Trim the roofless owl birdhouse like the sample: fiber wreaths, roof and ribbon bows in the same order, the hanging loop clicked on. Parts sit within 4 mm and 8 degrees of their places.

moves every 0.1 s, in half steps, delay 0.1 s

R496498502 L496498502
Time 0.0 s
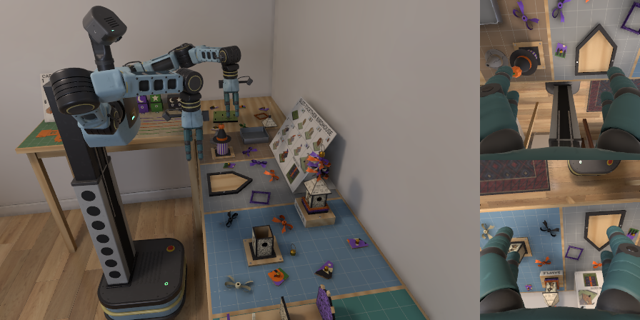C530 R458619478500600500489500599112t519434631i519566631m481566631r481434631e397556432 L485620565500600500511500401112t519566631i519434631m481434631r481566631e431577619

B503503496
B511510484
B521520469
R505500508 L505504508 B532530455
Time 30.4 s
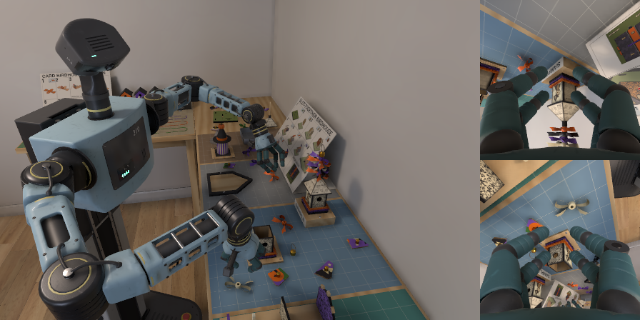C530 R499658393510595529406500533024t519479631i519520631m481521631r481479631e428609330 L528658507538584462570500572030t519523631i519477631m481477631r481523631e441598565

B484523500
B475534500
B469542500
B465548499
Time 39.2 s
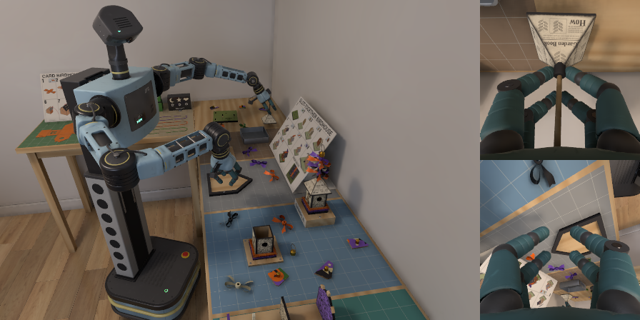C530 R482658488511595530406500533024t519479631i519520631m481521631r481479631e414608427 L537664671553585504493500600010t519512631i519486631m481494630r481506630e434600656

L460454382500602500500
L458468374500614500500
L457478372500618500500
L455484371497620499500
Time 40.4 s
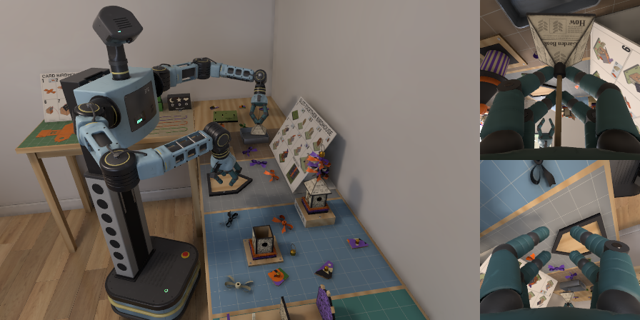C530 R482658488511595530406500533024t519479631i519520631m481521631r481479631e414609427 L514657608490585448598499480010t519512631i519486631m481494630r481506630e444600650

L476502445500514500500
L488500470
hold
hold
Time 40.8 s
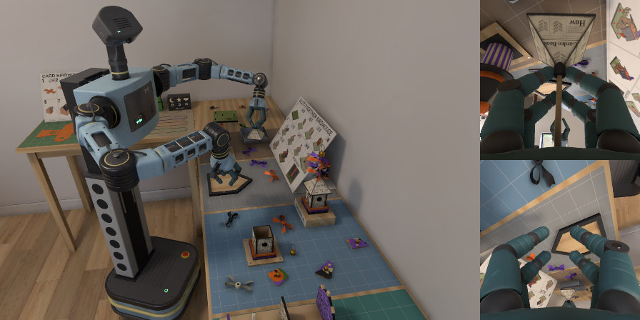C530 R482658488511595530406500533024t519479631i519520631m481521631r481479631e414609427 L512657601487585449597500474010t519512631i519486631m481494630r481506630e445600649

hold
hold
hold
B501496502
B504488507
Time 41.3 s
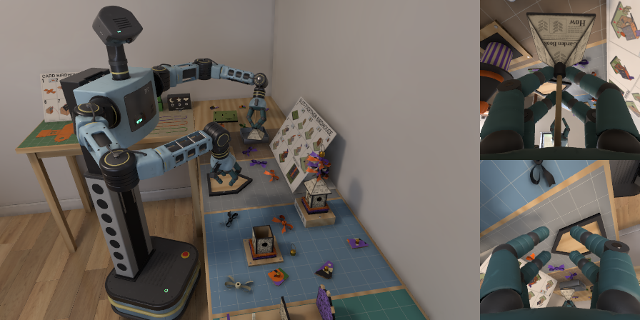C530 R482658488511595529406500533024t519479631i519520631m481521631r481479631e414609427 L512657601487585449597500474010t519512631i519486631m481494630r481506630e445600649

B507478512
B510470516
B512462520
B515455525
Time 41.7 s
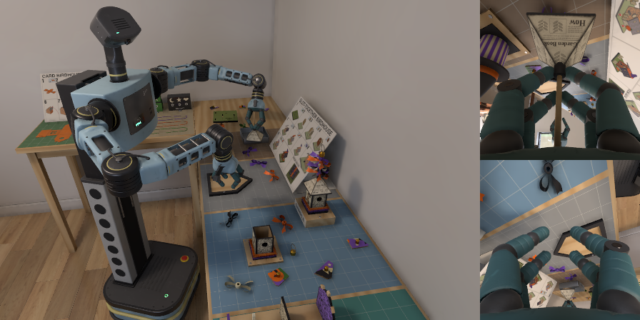C530 R486658481509595530404500529024t519479631i519520631m481521631r481479631e420609416 L510657595489585448598500479010t519512631i519486631m481494630r481506630e441600639

B517449528
B519444531
B520439534
L497498497 B522435536
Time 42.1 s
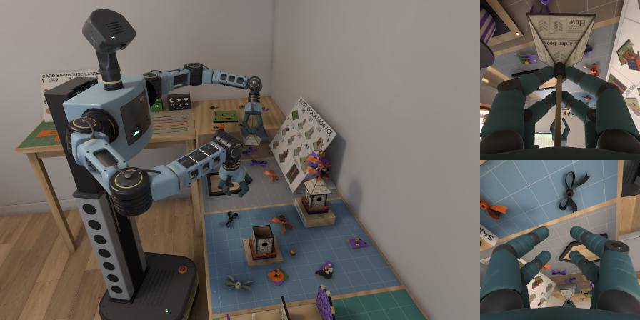C530 R493658467506595531402500520024t519479631i519520631m481521631r481479631e434609397 L506657583494585448599500488010t519512631i519486631m481494630r481506630e434600621

B523433537
Li500515494 B523432537
B523431536
B522433536
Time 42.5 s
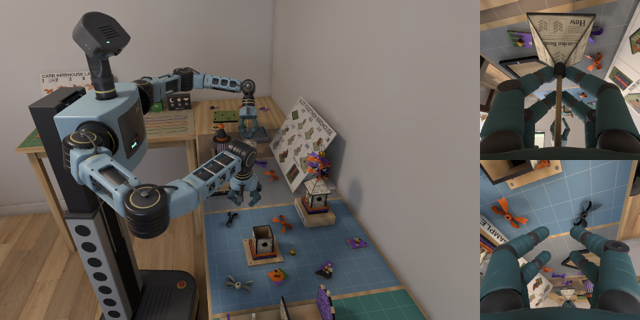C530 R502656453504595531400501509024t519479631i519520631m481521631r481479631e451609374 L503657570500585447600499499010t519513631i519487631m481494630r481506630e429600597

B522435536
B521439534
B519443531
B516449528
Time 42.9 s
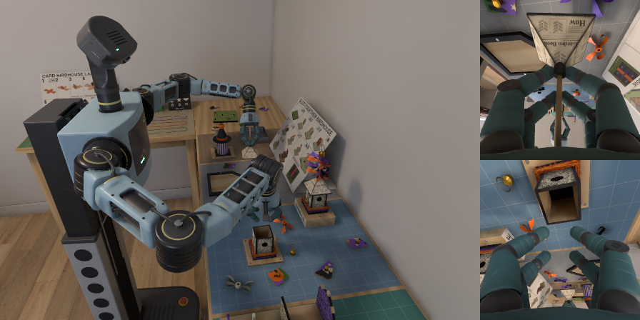C530 R515658436500595532400500499024t519479631i519520631m481521631r481479631e469609353 L504657552505585448600499508010t519513631i519487631m481494630r481506630e425600575

B514457525
B512464521
B510471516
B507479511
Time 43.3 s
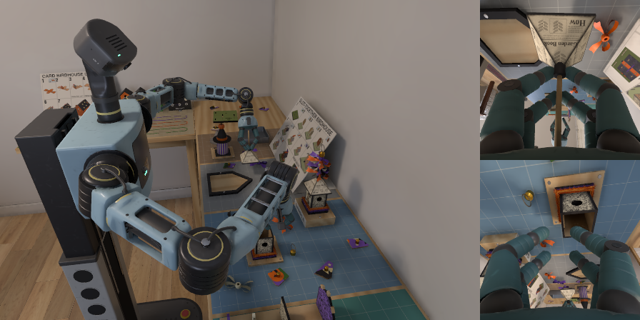C530 R523658429498595531400500493024t519479631i519520631m481521631r481479631e483609343 L504657544508585448599500515010t519513631i519487631m481494630r481506630e424600561

B504488506
B502494503
B506489501
B512478500
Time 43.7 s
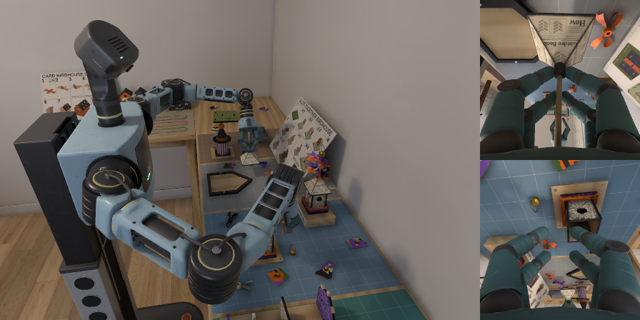C530 R524657427498595531400501491024t519479631i519520631m481521631r481479631e486609340 L504657542509585448599499516010t519513631i519487631m481494630r481506630e425600558

B515471500
B512475500
hold
hold
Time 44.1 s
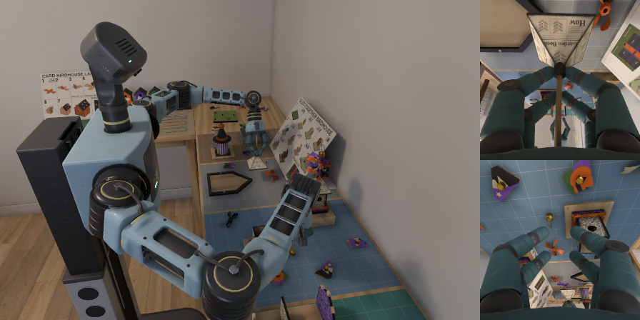C530 R533659415497594533400500492024t519479631i519520631m481521631r481479631e493609332 L513656530508586449599500516010t519513631i519487631m481494630r481506630e431600550

hold
hold
hold
hold
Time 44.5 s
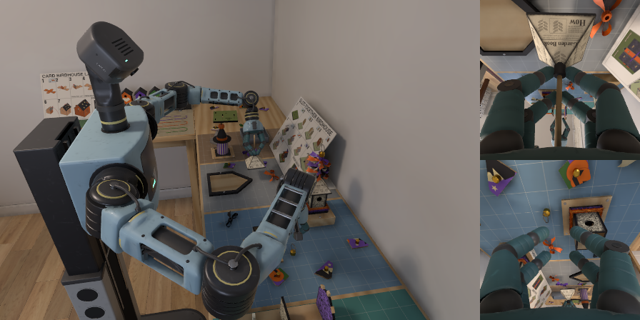C530 R530657420498595531400501491024t519479631i519520631m481521631r481479631e493609333 L510657535509585448599499516010t519513631i519487631m481494630r481506630e431600550

hold
hold
hold
hold
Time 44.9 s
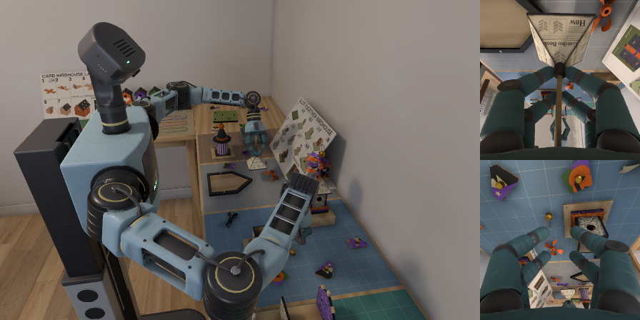C530 R531658418498595531400500491024t519479631i519520631m481521631r481479631e493609333 L511657533509585448599500516010t519513631i519487631m481494630r481506630e431600549

hold
hold
R500498486 L498490480
R502494476500502500500 L497478460
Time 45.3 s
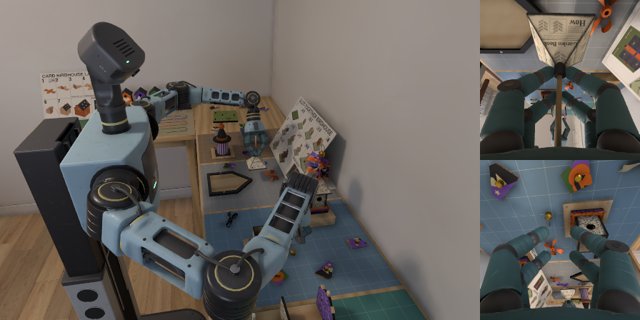C530 R531658418498595531400500491024t519479631i519520631m481521631r481479631e493609333 L511657533509585448599500516010t519513631i519487631m481494630r481506630e431600549

R505492460500510500500 L497462430
R511492444500518500500 L498450402502500498500
R515496428500526500500 L500446378504498498500
R518500420500530500500 L499448362504498496500
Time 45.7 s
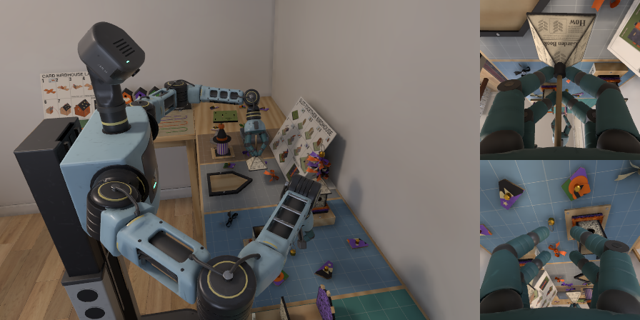C530 R533656410500595531400500500024t519479631i519520631m481521631r481479631e489608327 L511650519510586449599499516010t519513631i519487631m481494630r481506630e430599550

R516504422500530500500 L497454352506498496500
R515508432500526500500 L497460348506498496500
R511512446 L499468346506496496500e542488489
R507512460500508500500 L499478344506496496500t500492498i500516493e552486481
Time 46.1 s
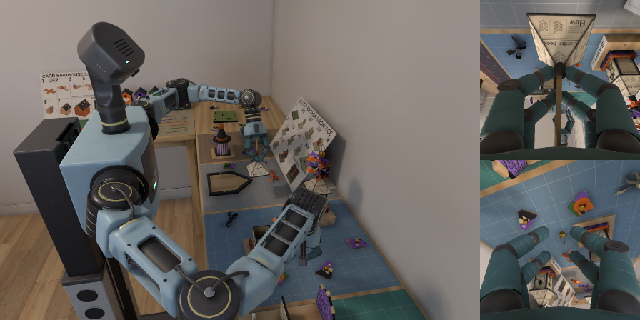C530 R536657398505595531401500515024t519479631i519520631m481521631r481479631e484607320 L511642494513587453598495518010t519513631i519487631m481494630r481506630e435597549

R504508476 L499488344506496496500e562486477
L499496342506498494500e573488467
L499504342506498494500e579486458
L499512342504498494500
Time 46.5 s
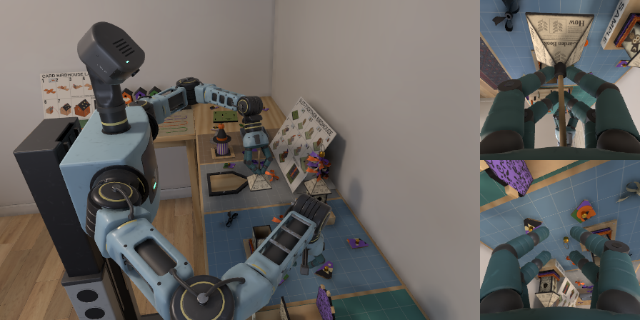C530 R536658395506595531401500517024t519479631i519520631m481521631r481479631e483607319 L512641468516589457598492520010t519513632i519487631m481494630r481506630e448594542

R498502498 L499520344504498494500
L499526346504498496500
L499530354504498496500
L499534368
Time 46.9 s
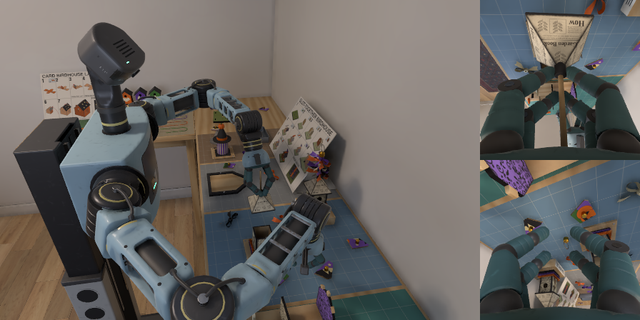C530 R536658396506595531401500517024t519479631i519520631m481521631r481479631e483607319 L512645442519590460597489520010t519513632i519487631m481494630r481506630e465593529

L500532396
R498502498 L499526424
L499516456t500491496i500514494
hold
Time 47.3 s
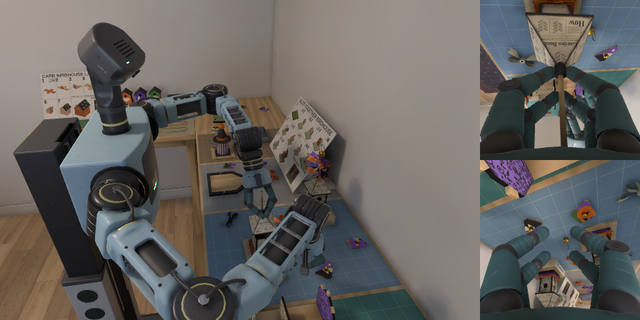C530 R536658395505595531401500517024t519479631i519520631m481521631r481479631e483607319 L512649428519590460597488521010t519513632i519487631m481494630r481506630e473594518

hold
hold
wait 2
L500504498
hold
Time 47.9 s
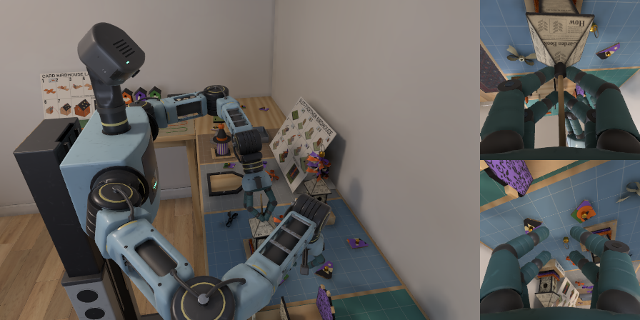C530 R536658396505595531401500517024t519479631i519520631m481521631r481479631e483607319 L512649427519590460597488521010t519513631i519487631m481494630r481506630e473595518

hold
hold
L498504496
L496506496504502496500
L496510496506504494500
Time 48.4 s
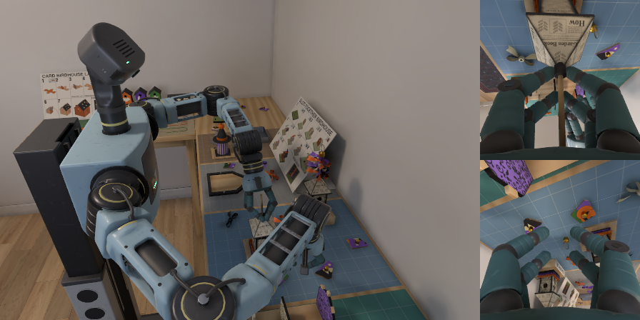C530 R536658396505595531401500517024t519479631i519520631m481521631r481479631e483607319 L512650427520590460597488520010t519513631i519487631m481494630r481506630e473595518

L494514496506506494500
L496516496
L496514496
L496508494
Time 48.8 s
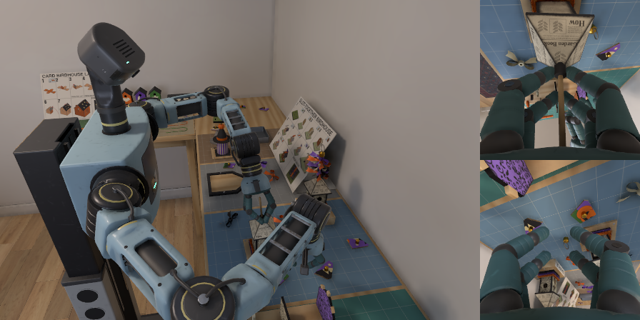C530 R536658396505595531401500517024t519479631i519520631m481521631r481479631e483607319 L511652427521590462597485518010t519513631i519487631m481494630r481506630e474595517

L496504492
L496502490
L498504492496500502500
L502504500492500506500
